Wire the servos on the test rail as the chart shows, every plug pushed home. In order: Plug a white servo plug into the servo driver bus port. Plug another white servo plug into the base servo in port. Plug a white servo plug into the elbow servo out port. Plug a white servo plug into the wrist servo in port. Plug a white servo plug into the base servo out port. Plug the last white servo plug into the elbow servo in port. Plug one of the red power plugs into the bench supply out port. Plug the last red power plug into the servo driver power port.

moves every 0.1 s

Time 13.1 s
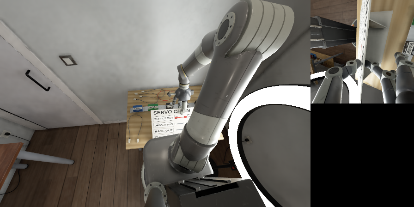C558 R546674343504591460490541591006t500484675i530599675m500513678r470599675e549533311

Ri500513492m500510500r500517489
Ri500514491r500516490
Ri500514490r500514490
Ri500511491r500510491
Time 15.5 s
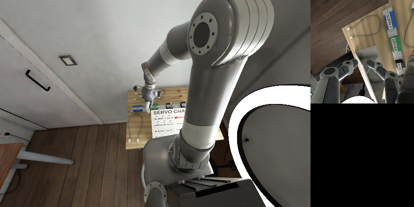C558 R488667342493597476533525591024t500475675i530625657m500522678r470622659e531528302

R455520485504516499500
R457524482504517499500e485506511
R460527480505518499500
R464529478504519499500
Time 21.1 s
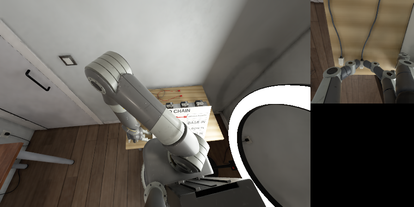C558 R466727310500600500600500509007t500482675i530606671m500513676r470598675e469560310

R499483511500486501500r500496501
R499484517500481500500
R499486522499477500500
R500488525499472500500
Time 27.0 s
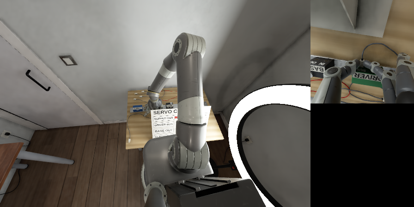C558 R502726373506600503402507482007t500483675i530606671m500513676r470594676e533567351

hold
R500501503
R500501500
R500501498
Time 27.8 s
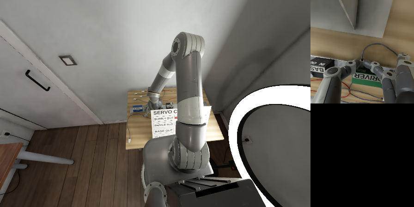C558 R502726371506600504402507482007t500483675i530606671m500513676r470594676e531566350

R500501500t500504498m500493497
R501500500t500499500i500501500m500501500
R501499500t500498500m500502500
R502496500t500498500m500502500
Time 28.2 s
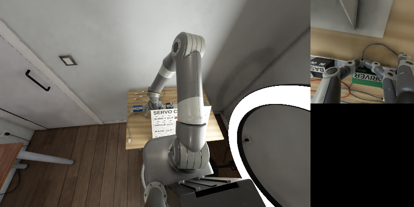C558 R502726372506600504402507482011t500481675i530605672m500515676r470594676e532566350

R502491500t500498500
R503485499i500502499m500501500r500504498
R503482498i500507495m500502500r500511495e513488491
R500485499t500498500i500512491m500503501r500519490e511491493
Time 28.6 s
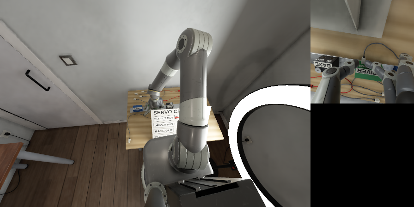C558 R504719371506600504402507482015t500479675i530610669m500517677r470601673e535561347

R497489500499501500500t500496500i500511491m500505501r500517490e505495496
R489492499498503500500i500511491r500515490
R483494497498503500500i500507494m500503501r500512491
R475498492498504501500i500505496m500502501r500509493
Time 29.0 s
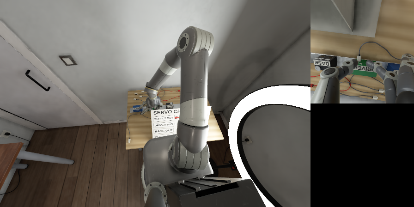C558 R498716370506600502401506486023t500476675i530615665m500521678r470621660e536560346

R468502487499505501500i500505496
R462505480499505501500r500503498
R460506473499504501500i500505496
R463505466500504501500i500505496
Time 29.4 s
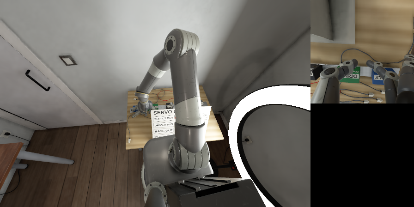C558 R483718361505600500400505492024t500475675i530618663m500522678r470624657e524562346

R467503461500503501500i500505496r500501499e468498493
R469502457500502502500i500505495e469497490
R471501456e466496487
R473501455500501501500e465496484
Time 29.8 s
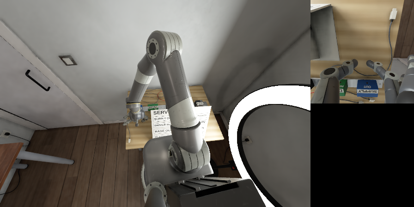C558 R467719340503600500400503496024t500475675i530624658m500522678r470623658e509560342

R473501455500501501500e465497483
R474500455e466497482
R475500455500500501500e468498481
R476501458500500502500
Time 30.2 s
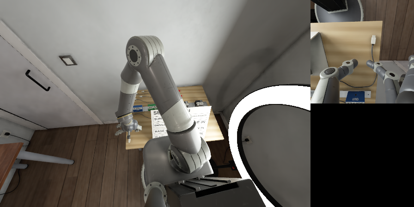C558 R456719320502600501400502497024t500475675i530625657m500522678r470623658e493559333

R479502463
R483504471499500501500
R488507478
R493509487
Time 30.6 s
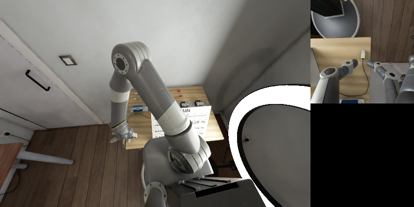C558 R449722308501600500400501497024t500475675i530625657m500522678r470623658e483561327

R497508494
R499504498
R500501500500500501500
hold
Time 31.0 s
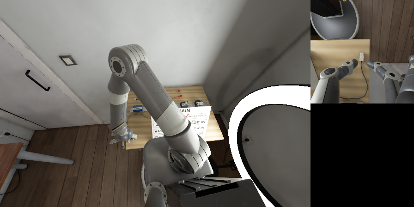C558 R449724307500600500400500497024t500475675i530625657m500522678r470623658e480562326

hold
hold
R500504501
R500508502
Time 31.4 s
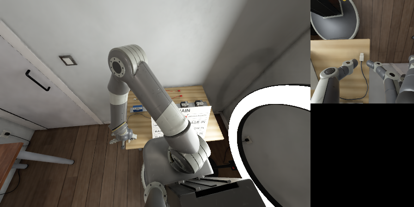C558 R449725308500600500400500498024t500475675i530625657m500522678r470623658e479563326

R499512502
R499514502500501500500
R499513501
R500510501
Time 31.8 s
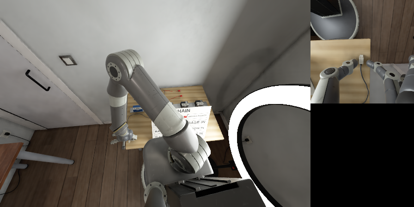C558 R448731308500600500400500498024t500475675i530625657m500522678r470623658e476568327

hold
R501501500
Rt500504500m500495500r500501499
hold
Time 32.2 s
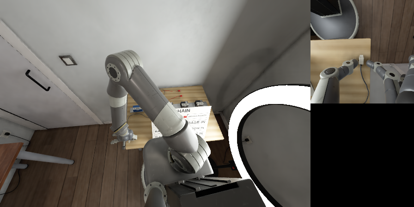C558 R448731309500600500400500498021t500477675i530625657m500521678r470623658e475568327

hold
Rt500504501m500495500
Rm500495500
Rt500504500m500495500
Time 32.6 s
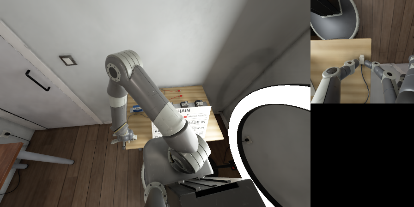C558 R449731309500600500400500498012t500480676i530625657m500515678r470623659e475568327

Rt500505500m500495500
Rt500503499i500499501m500496498
Rt500508497i500496504m500489495r500499501
Rt500513494i500493506m500482491r500495504
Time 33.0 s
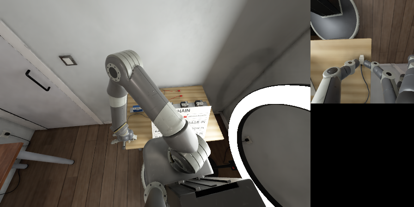C558 R449731309500600500400500498009t500481676i530623659m500513677r470622660e475568327

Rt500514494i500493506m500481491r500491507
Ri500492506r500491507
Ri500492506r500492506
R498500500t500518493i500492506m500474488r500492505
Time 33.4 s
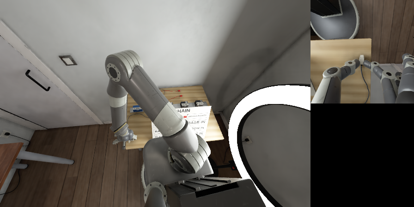C558 R449731308500600500400500498008t500482675i530613666m500513677r470611668e475568327

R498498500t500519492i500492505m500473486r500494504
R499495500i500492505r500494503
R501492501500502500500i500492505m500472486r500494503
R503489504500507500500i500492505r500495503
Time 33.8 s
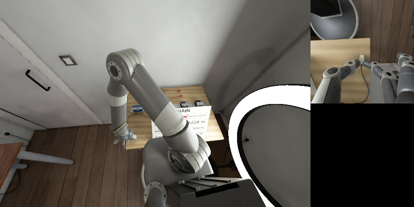C558 R448729309500600500400500500007t500482675i530605672m500513677r470604672e476567327

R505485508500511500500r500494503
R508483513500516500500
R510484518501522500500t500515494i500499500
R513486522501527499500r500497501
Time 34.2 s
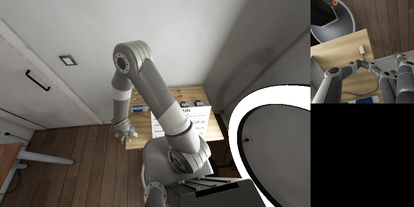C558 R452721316500600501405500530000t500487674i530599675m500505674r470598675e484560327

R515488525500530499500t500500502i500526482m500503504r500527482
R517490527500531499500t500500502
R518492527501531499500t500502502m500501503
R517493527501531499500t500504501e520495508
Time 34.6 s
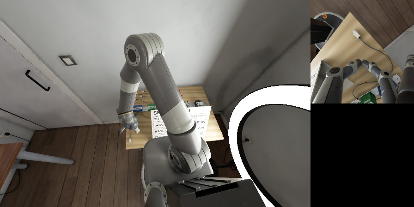C558 R460717327502600501430501571000t500487676i530624658m500508678r470623658e493556330

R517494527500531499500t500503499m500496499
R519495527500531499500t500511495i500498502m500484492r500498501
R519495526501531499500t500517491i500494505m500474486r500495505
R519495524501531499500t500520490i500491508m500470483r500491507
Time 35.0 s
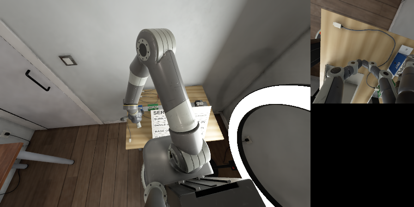C558 R468714339504600500472501596000t500489676i530620661m500506678r470619662e502554333

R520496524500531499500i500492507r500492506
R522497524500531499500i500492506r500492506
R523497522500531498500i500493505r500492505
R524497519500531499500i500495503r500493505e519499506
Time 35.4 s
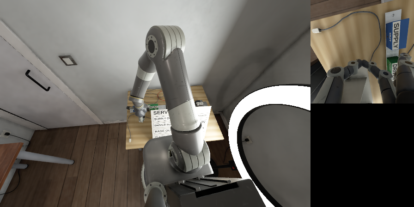C558 R478713349506600498521501598000t500489676i530608670m500506677r470608670e509553335

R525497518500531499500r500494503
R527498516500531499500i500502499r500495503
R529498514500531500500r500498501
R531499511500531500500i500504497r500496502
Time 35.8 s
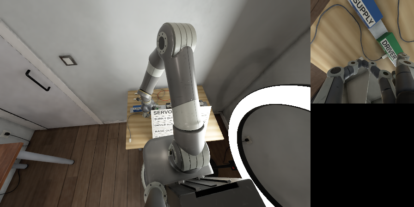C558 R490712356504600495565501576000t500489676i530606672m500506677r470604673e517552337

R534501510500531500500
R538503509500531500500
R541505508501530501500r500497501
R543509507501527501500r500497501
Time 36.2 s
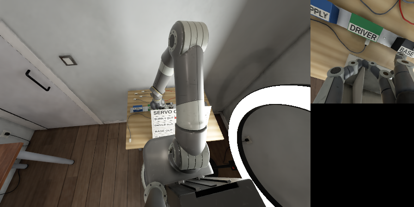C558 R508714360501600494592502538000t500489675i530602674m500506677r470599675e526552338

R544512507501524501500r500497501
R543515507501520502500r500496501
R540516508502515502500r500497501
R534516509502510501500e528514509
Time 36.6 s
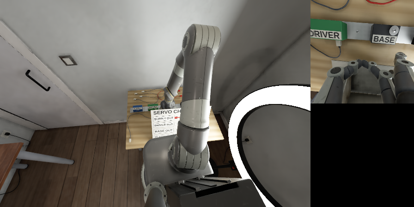C558 R526721364497600496599504511000t500489675i530602674m500506677r470594676e538556342

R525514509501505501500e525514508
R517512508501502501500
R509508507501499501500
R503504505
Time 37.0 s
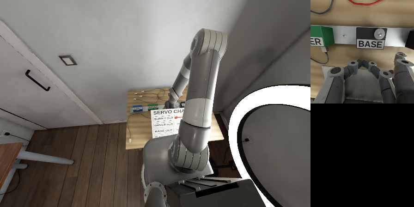C558 R532725367495600497599506509000t500489675i530602674m500506677r470594676e547561345

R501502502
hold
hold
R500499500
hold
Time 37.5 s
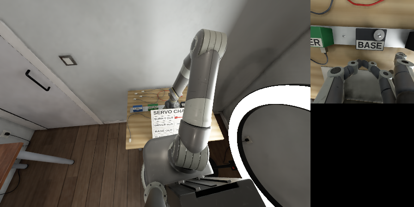C558 R532726368495600497599505509000t500489676i530602674m500506677r470594676e548561346

hold
R498496500500499500500t500516492i500503498m500475486r500503499
R496491499500496500500t500505496i500513491m500491493r500513493
R490486499500491499500t500491499i500520485m500510499r500524486
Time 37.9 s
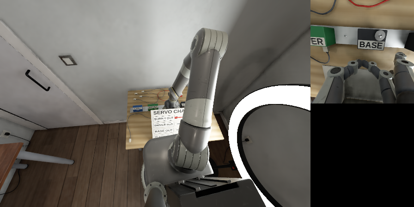C558 R531724367495600497599505512000t500489675i530603674m500506677r470599674e547560344

R483484499500485499500t500487501i500518487m500516501r500521487
R474485497500479499500t500488501r500515489
R468486496501474499500t500492501r500509492
R463489494500470499500i500505496r500506495
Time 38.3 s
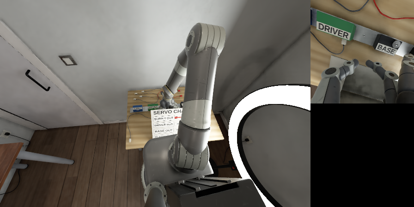C558 R521717366497600497591504542021t500477676i530618663m500521678r470621660e540554341

R461492493500467499500i500505496
R460495492500467499500i500505496m500501500
R461497490500467500500i500505496e482502501
R462499489499467500500e485504503
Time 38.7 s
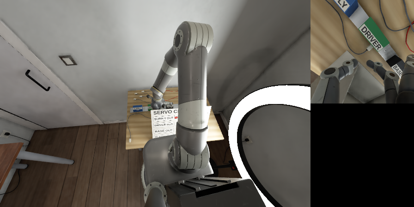C558 R503714362500600497558502581024t500475676i530623659m500522678r470625657e530553340

R464501487499467500500e482505503
R464502484500467500500i500502498e480504502
R465502481500467500500e479504501
R467503479500467500500
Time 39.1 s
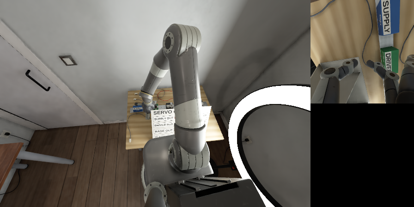C558 R487715355503600497509503600024t500475676i530623659m500522678r470625657e521555341

R470503477500468500500
R471503474500468500500
R471502472500467501500
R473502470500467501500
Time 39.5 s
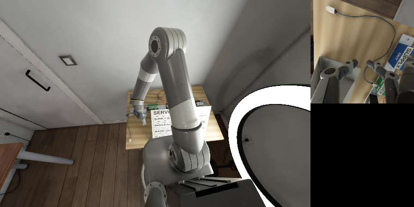C558 R474716344503600499459502591024t500475676i530623659m500522678r470625657e510556339

R475502468500467501500e478503493
R475502466500467501500
R476502465500467501500
R477503464500468501500
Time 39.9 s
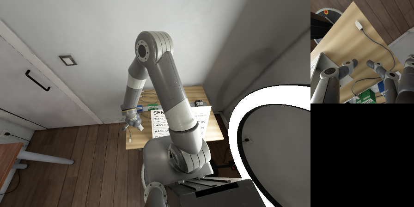C558 R463717329502600501419502558024t500475676i530623659m500522678r470625657e499557334

R478503464499468501500
R480504466499469501500
R483506469499472501500
R486508474500477501500e482509495
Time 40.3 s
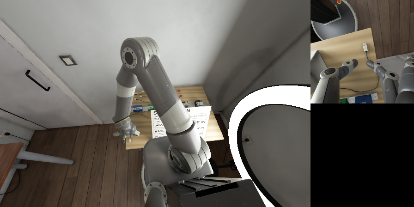C558 R453719314501600500401501514024t500475676i530623659m500522678r470625657e488559330

R490508481500483501500e485509497
R494508488499489500500e488508498
R497507494499493500500e492506499
R499505498e496504500
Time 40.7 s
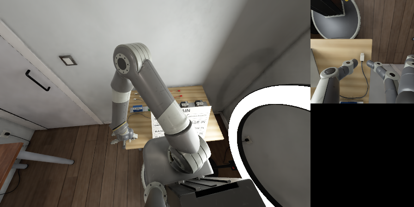C558 R450723307501600500400501494024t500475676i530623659m500522678r470625657e483563329

R500501500e499501500
hold
hold
hold
